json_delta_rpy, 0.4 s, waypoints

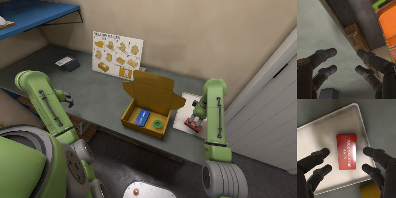R 500 -150 862, 0 0 -100, -89 46 0, 60, tips 18 -38 146, 18 38 146, -18 38 147, -18 -38 147. L 386 564 922, 23 27 -94, -76 65 0, 36, tips 18 26 146, 18 -26 146, -18 -26 146, -18 26 147. Base. Head 14 50. Camera 108 20 1456, 62 15 -77, 24 -97 0

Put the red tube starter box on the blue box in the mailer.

{"right": {"position": {"x": -0.6, "y": 2.7, "z": -41.0}, "rotation": {"roll": 0.0, "pitch": 0.1, "yaw": 0.0}, "thumb": {"thumb_x": 0.5, "thumb_y": 0.6, "thumb_z": 0.0}, "index": {"index_x": 0.0, "index_y": 1.0, "index_z": 0.0}, "middle": {"middle_x": 0.0, "middle_y": -0.3, "middle_z": 0.0}, "ring": {"ring_x": 0.0, "ring_y": -0.6, "ring_z": 0.0}}, "left": {"position": {"x": -0.5, "y": 0.0, "z": -0.1}, "rotation": {"roll": 0.0, "pitch": -0.1, "yaw": 0.0}, "grip": 0.29, "index": {"index_x": 0.0, "index_y": -0.6, "index_z": -0.1}, "middle": {"middle_x": 0.0, "middle_y": 0.2, "middle_z": -0.4}, "ring": {"ring_x": 0.0, "ring_y": -0.1, "ring_z": -0.5}}, "base": {"forward": -0.1, "left": 0.2, "turn_left": 0.0}, "head": {"pan": -0.1, "tilt": -0.1}}
